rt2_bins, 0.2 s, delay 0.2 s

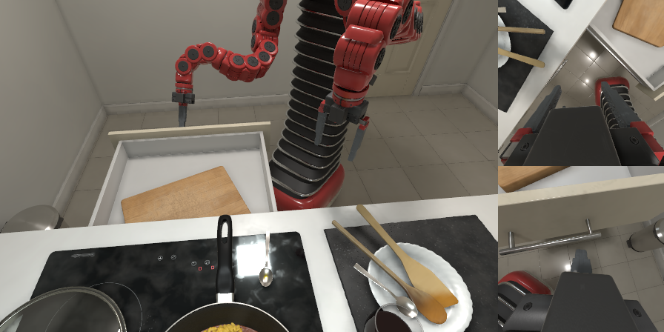R 603 -244 45, 49 27 -83, 48 -88 0, 0. L 598 386 287, 0 0 -100, 0 -100 0, 80. Camera 1129 574 756, -53 -47 -71, -65 76 -2

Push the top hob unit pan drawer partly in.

0 138 137 128 128 128 129 254 128 127 128 128 128 128 0
